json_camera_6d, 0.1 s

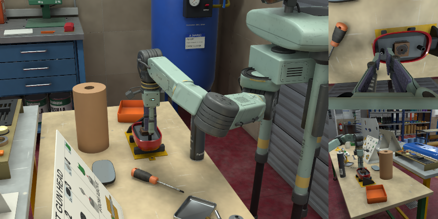R -47 61 1330, -1 92 39, -16 -39 91, 15. Base. Camera 690, 1 -92 -39
{"arm": {"position": [-0.047, 0.061, 1.330], "rotation": [-0.986, 0.059, -0.153, -0.164, -0.390, 0.906], "gripper": 0.015}, "base": [0.000, 0.000, 0.000]}

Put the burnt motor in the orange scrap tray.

{"arm": {"position": [-0.047, 0.059, 1.329], "rotation": [-0.981, -0.081, 0.174, 0.192, -0.386, 0.902], "gripper": 0.015}, "base": [0.000, 0.000, 0.000]}
